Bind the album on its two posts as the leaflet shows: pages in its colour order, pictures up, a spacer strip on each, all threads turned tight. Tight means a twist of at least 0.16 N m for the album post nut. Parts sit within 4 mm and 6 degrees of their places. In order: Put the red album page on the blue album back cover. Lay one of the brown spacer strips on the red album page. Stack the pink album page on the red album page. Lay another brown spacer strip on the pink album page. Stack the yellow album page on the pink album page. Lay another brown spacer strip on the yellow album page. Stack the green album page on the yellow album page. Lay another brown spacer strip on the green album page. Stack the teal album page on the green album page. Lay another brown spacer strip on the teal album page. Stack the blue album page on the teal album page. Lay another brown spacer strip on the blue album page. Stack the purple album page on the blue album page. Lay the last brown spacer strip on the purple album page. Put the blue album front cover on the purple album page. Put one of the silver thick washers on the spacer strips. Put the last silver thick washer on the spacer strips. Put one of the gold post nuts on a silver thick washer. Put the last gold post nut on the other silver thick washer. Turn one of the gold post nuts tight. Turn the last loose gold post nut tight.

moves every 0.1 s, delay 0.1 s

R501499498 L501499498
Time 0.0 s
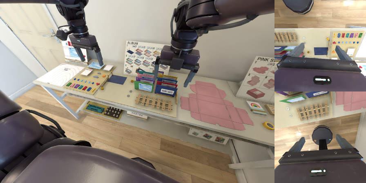C548 R533567323500600500593500464110e558485241 L439569362500600500407500536110e416498289 E522547

B501502500
B502507501
B504513502
R498500500 B507520503
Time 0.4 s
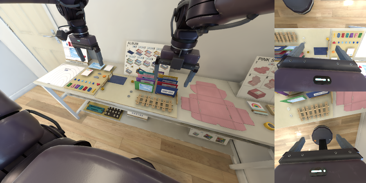C548 R533567323500600500593500464110e558486241 L439568362500600500407500536110e416498290 E522547

B509527504
B511534504
B513539505
B515543506
